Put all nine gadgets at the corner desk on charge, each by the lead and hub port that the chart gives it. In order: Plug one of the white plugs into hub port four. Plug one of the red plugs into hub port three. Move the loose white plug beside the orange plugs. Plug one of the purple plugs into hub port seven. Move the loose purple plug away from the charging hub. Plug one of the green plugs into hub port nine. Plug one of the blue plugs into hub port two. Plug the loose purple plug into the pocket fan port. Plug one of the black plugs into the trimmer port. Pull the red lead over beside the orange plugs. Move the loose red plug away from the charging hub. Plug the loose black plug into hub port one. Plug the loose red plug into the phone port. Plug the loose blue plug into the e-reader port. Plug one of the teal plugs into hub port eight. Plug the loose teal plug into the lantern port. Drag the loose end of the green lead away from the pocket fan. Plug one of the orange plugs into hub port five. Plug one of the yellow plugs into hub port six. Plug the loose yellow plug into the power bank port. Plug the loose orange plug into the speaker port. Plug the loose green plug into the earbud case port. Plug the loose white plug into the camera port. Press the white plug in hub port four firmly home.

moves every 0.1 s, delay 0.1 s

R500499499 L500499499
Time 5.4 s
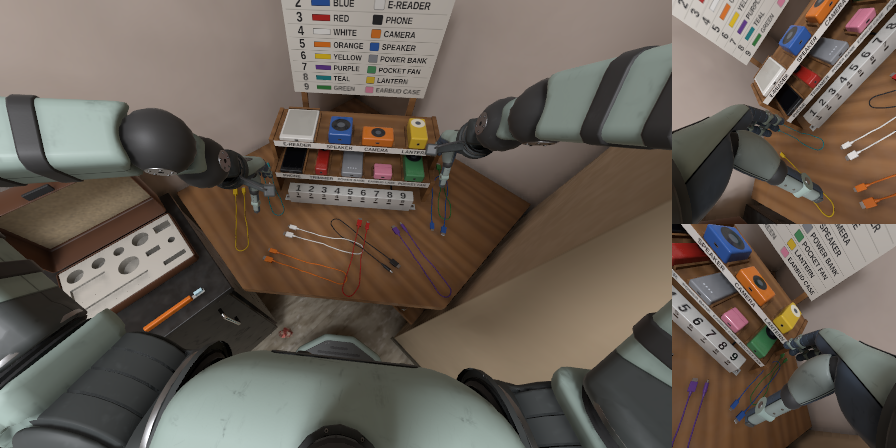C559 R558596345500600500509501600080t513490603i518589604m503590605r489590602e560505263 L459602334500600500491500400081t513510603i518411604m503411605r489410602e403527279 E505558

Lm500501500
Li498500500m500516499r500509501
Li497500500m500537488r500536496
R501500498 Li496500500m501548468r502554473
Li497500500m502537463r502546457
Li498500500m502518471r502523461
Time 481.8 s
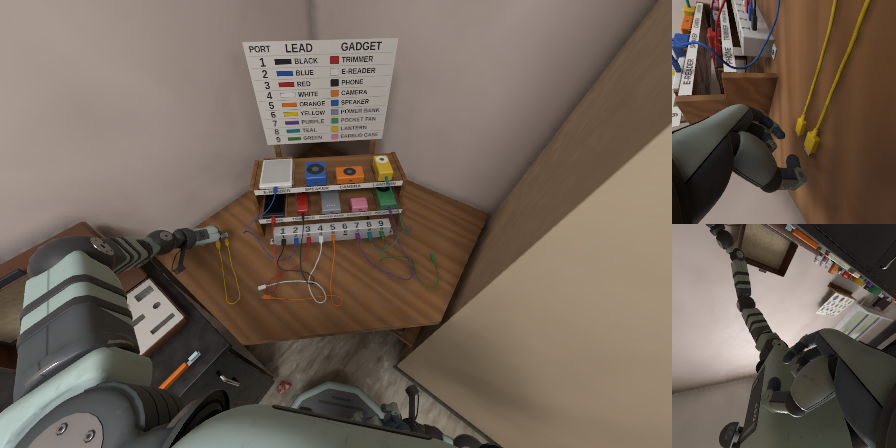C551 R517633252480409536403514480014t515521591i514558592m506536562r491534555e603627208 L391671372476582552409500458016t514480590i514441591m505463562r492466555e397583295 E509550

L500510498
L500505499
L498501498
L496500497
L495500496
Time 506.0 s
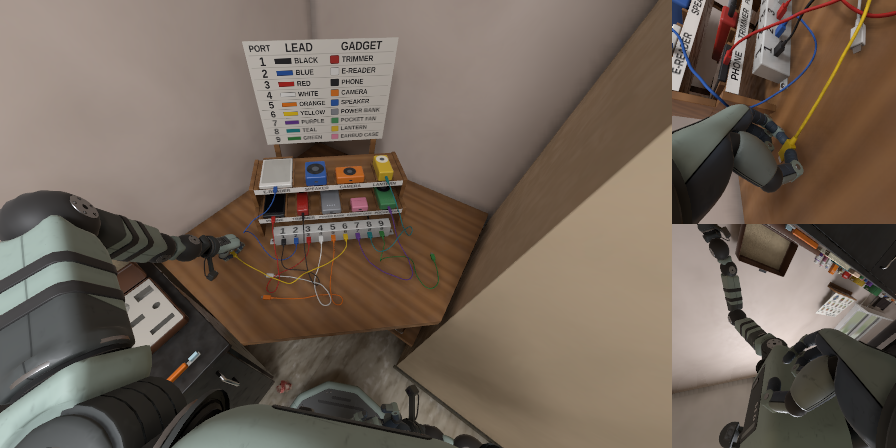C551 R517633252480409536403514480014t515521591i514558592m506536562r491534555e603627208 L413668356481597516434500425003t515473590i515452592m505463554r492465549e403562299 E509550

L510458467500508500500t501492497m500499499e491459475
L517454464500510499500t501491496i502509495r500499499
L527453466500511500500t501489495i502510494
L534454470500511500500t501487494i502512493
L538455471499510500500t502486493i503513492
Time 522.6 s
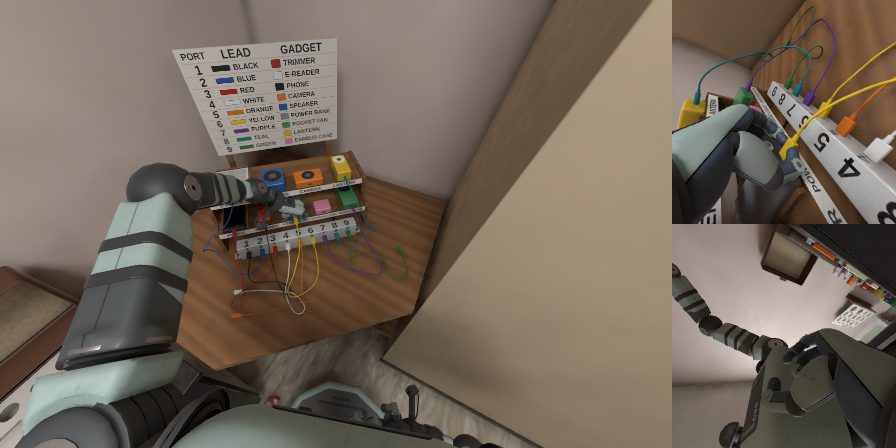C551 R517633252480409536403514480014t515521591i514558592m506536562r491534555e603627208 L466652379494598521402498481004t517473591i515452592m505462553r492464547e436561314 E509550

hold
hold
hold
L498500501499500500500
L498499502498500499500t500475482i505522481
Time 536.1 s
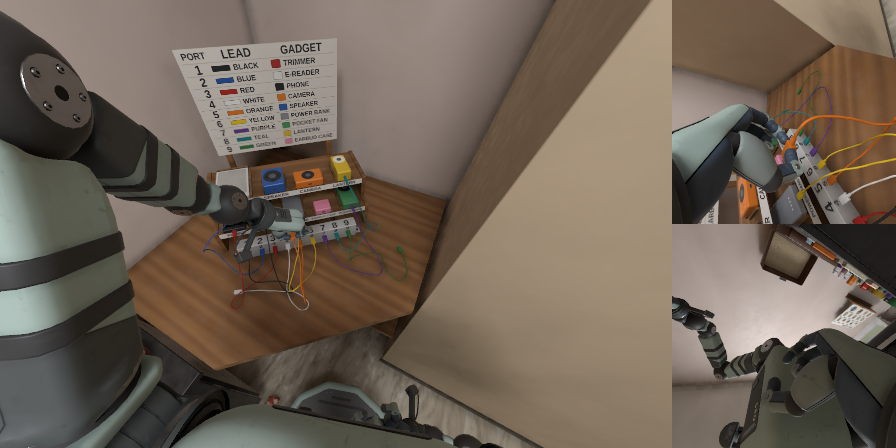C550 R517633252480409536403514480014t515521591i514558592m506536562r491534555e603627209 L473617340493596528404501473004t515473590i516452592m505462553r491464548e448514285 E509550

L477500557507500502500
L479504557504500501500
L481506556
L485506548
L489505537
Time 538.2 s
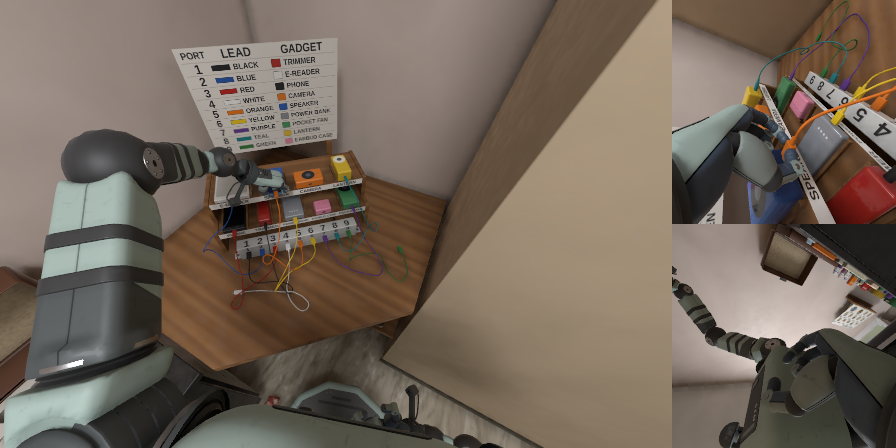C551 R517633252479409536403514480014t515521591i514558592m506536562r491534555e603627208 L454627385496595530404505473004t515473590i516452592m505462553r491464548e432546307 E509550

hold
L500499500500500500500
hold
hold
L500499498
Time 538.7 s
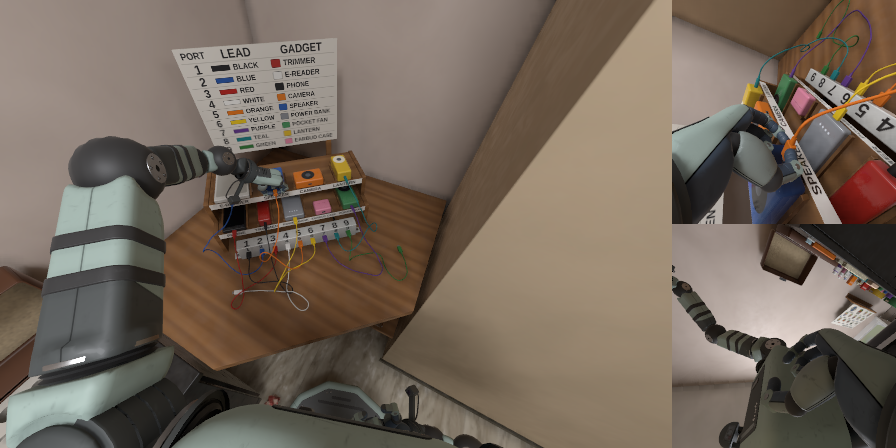C551 R517633252480409536403514480014t515521591i514558592m506536562r491534555e603627208 L453627386496595530404505473004t515473590i516452592m505462553r491464548e431548309 E509550

hold
hold
hold
hold
L500501499502500501500
L500503499504500501500
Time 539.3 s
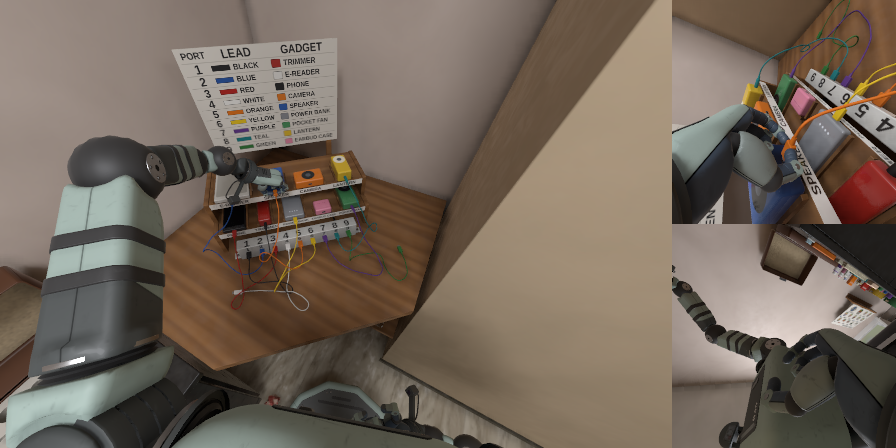C551 R517633252480409536403514480014t515521591i514558592m506536562r491534555e603627208 L453626386496595530404505473004t515473590i516452592m505462553r491464548e431548308 E509550

L500502500504500501500
L500501500503500501500
hold
hold
hold
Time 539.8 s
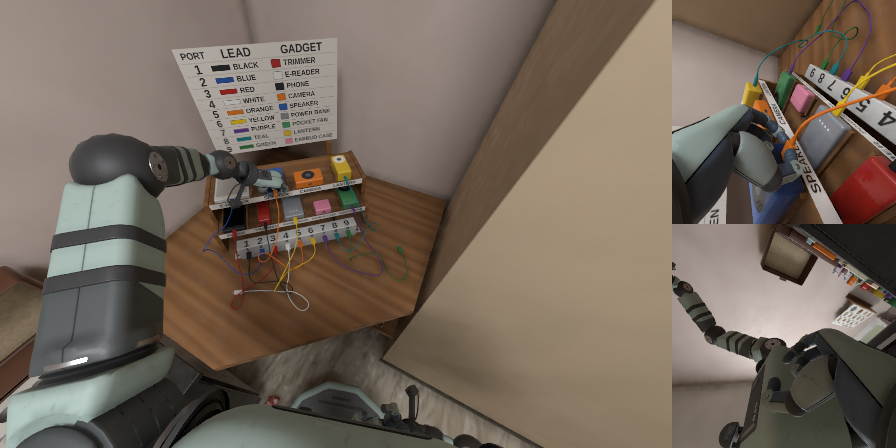C551 R517633252480409536403514480014t515521591i514558592m506536562r491534555e603627208 L453628387495593535404504474004t515473590i516452592m505462553r491464548e432547308 E509550

L500499499501500500500
L499499499502500500500
L499499500502500500500
L499499501502500500500
hold
L499500501501500501500
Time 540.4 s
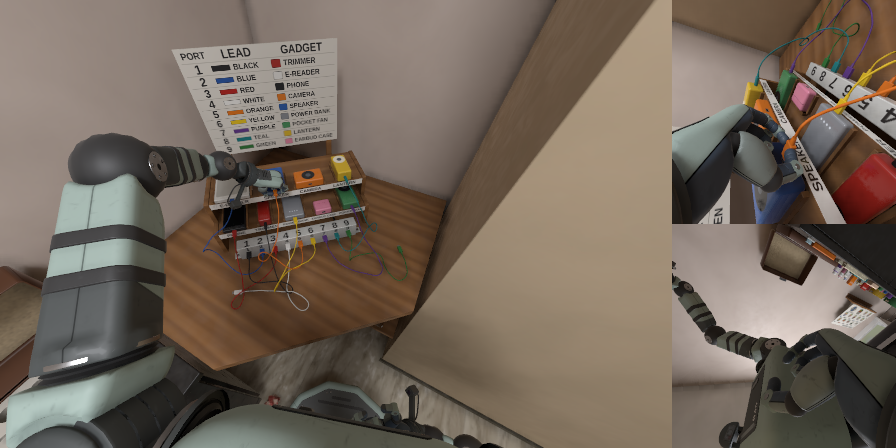C551 R517633252480409536403514480014t515521591i514558592m506536562r491534555e603627208 L453627387495592538404505474004t515473590i516452592m505462553r491464548e432547308 E509550

hold
hold
hold
hold
hold
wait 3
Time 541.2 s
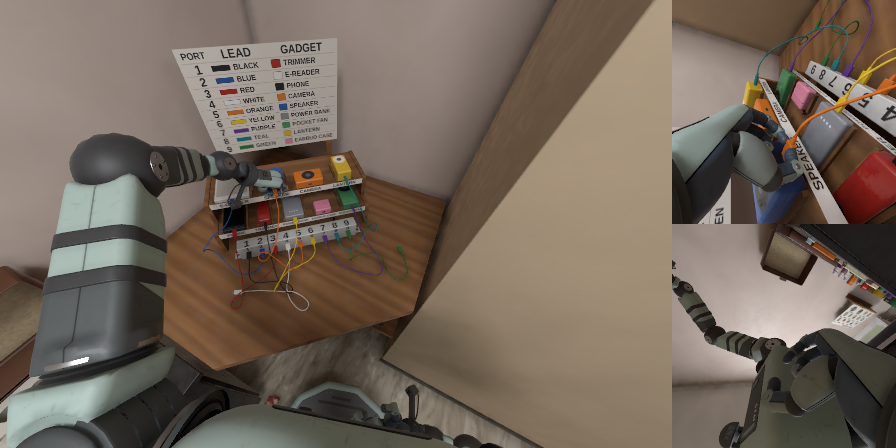C551 R517633252480409536403514480014t515521591i514558592m506536562r491534555e603627208 L452628388494592538404505474004t515473590i516452592m505462553r491464548e432547309 E509550

hold
L500500500
hold
hold
hold
L500500501
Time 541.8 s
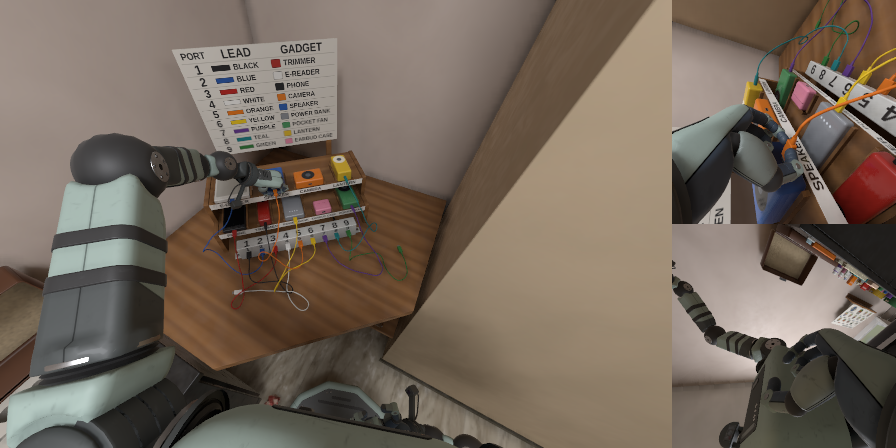C551 R517633252480409536403514480014t515521591i514558592m506536562r491534555e603627208 L453628388494592538404505474004t515473590i516452592m505462553r491464548e432547309 E509550

L499500501501500500500
L499500501
L498499502501500500500
hold
L499500501
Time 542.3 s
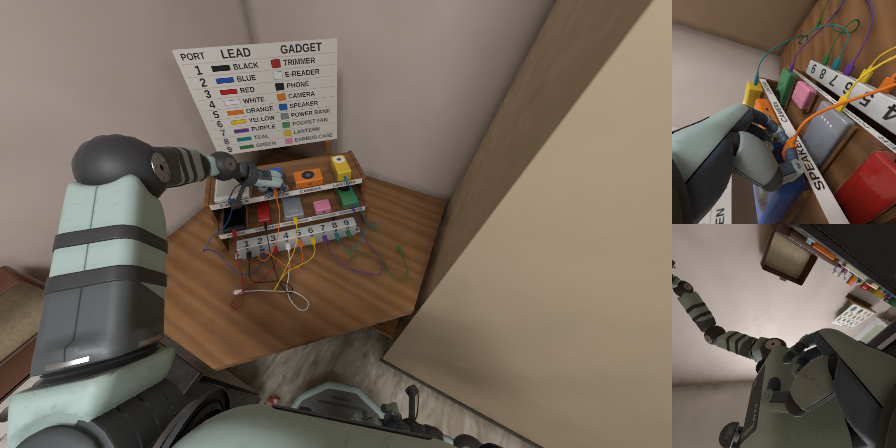C551 R517633252480409536403514480014t515521591i514558592m506536562r491534555e603627208 L452628388494592539403505474004t516473590i516452592m505462553r491464548e432547309 E509550

hold
hold
hold
hold
L498499501499501502500t501481489i503518487r500500499
L498499502498502503500t502477485i504521483
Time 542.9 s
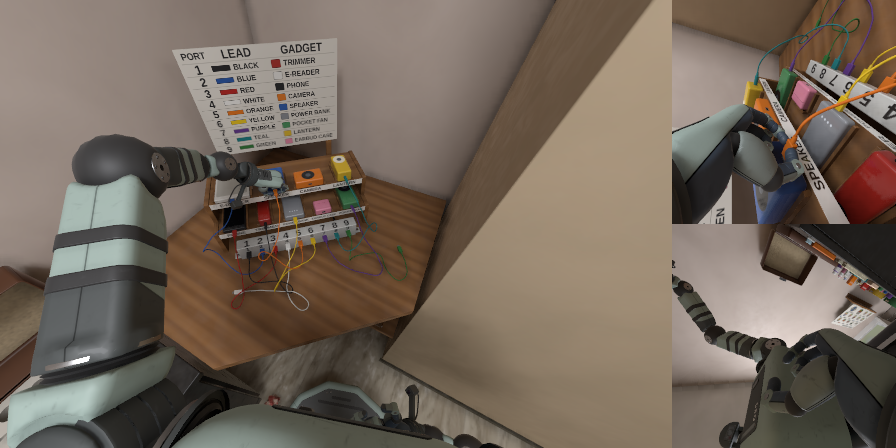C551 R517633252480409536403514480014t515521591i514558592m506536562r491534555e603627208 L453628388494592540404505474004t516473590i516452592m505462553r491464548e432547309 E509550

L498500503499502503500t502476484i504522482
L497500503500501503500t502475484i505523482
L497500504
L496500505501500501500i505523481
L496501506
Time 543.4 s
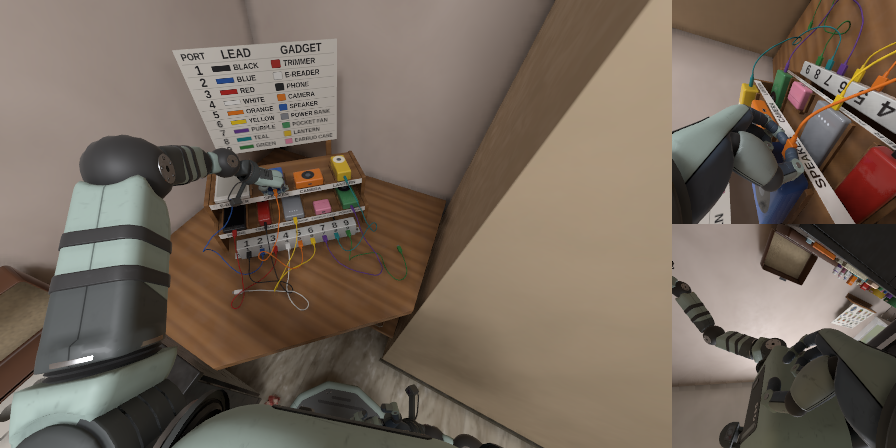C550 R517633252480409536403514480014t515521591i514558592m506536562r491534555e602627209 L452628389491592538403500477003t516473591i516452592m505462553r491464547e433548310 E509550

L495501506502499500500
L496501505502499500500
L496500505
hold
hold
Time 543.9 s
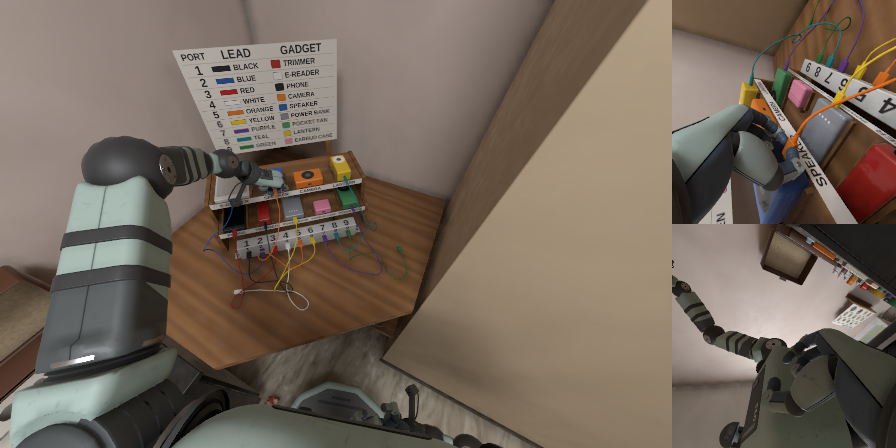C550 R517633252480409536403514480014t515521591i514558592m506536562r491534555e602627209 L452628390490591540403500477003t517473591i516452592m505462553r491464547e433548310 E509550

hold
L495499506499501501500
L495499506497502501500
L495499506496502501500
L495499504496501501500
L496499503498501501500
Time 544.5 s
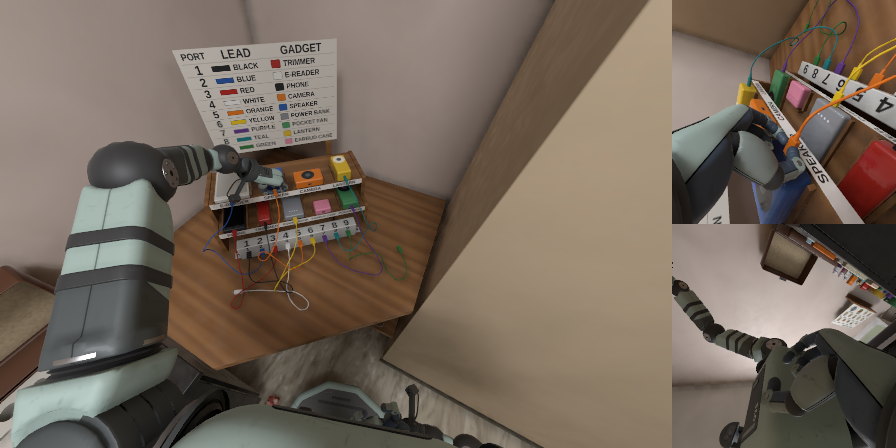C550 R517633252480409536403514480014t515521591i514558592m506536562r491534555e602627209 L452628390490593536402497480003t518472591i516452592m505462553r491464547e433551311 E509550

L496500502
Lt499476482
L497501501
hold
hold
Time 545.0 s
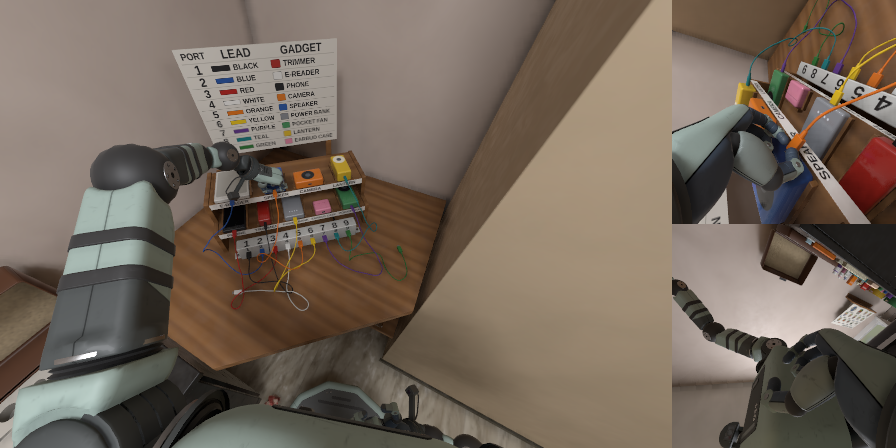C551 R517633252480409536403514480014t515521591i514558592m506536562r491534555e603627208 L451627391490593535402496481003t516472591i516452592m505462553r491464547e433552311 E509550

hold
hold
hold
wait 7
L498500502497498499500
L498499503493498498500
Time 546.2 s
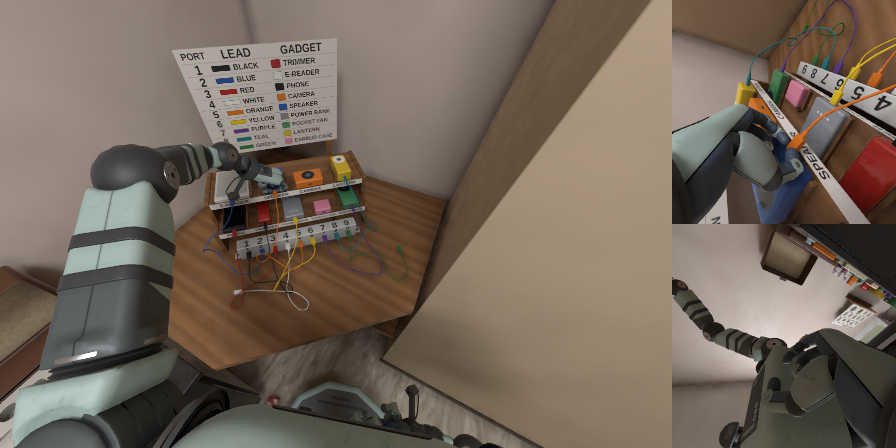C551 R517633252480409536403514480014t515521591i514558592m506536562r491534555e603627208 L451627391490593534402496481003t516472592i516452592m505462553r491464547e433552311 E509550

L498499503491498498500
L499499504491497497500
L499499504492497497500
L499499504493498498500
L499500505494499498500
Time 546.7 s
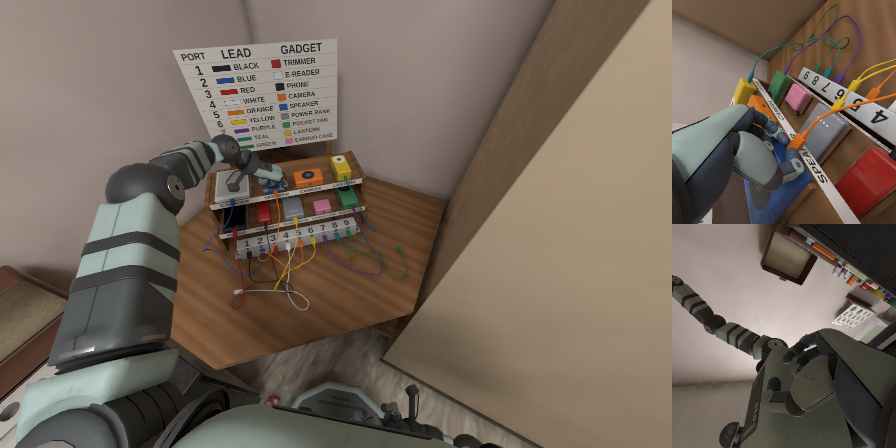C550 R517633252480409536403514480014t515521591i514558592m506536562r491534555e603627209 L452627391493598519403497477003t516473592i516453592m505462553r491464547e430560313 E509550

L498500505495500498500t500475480
L497500504
L497501503499499500500
hold
hold
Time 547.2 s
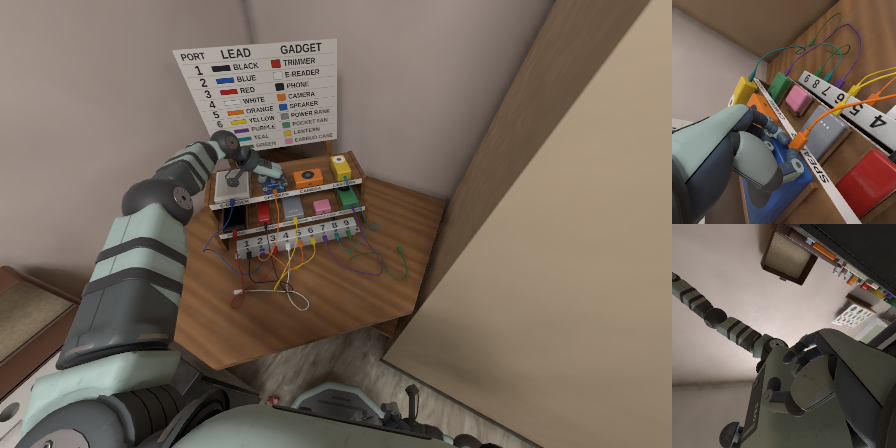C550 R517633252480409536403514480014t515521591i514558592m506536562r491534555e603627209 L451627392494599513403498477003t516473592i516453592m505462553r491464547e429568314 E509550

Li505521482
L498501501
L499501501499499502500
L499501501498498505500
L499501502498498506500
L499502502498498506500
L499502502499499505500t503478484i504517487
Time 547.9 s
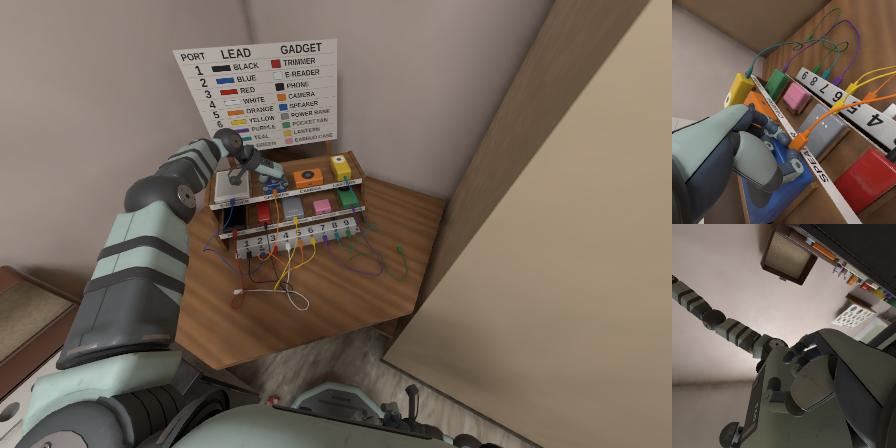C550 R517633252480409536403514480014t515521591i514558592m506536562r491534555e603627209 L451627392489599511404492475000t516468589i517460588m505462553r491464547e431567314 E509550

L499503502499499503500t503480487
L499503502
Lt503478485i504518486
hold
L499503502
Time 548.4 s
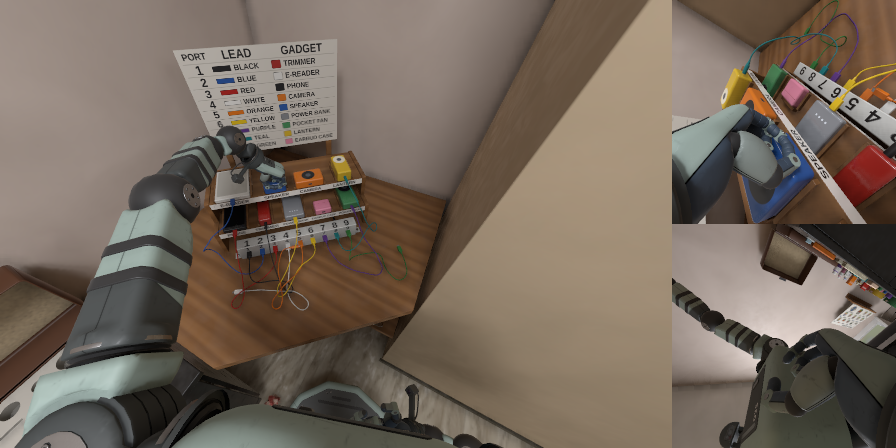C550 R517633252480409536403514480014t515521591i514558592m506536562r491534555e603627209 L451626393485598511404488473000t516466589i517460589m505463552r491464547e433566315 E509550

Li504517485
Lt502479485i504516486
L500504500500500501500
L502505489502502503500t500485491i502510492m500500502r501501502
L503505476503504504500t499498499i500496499m500501504r501501504
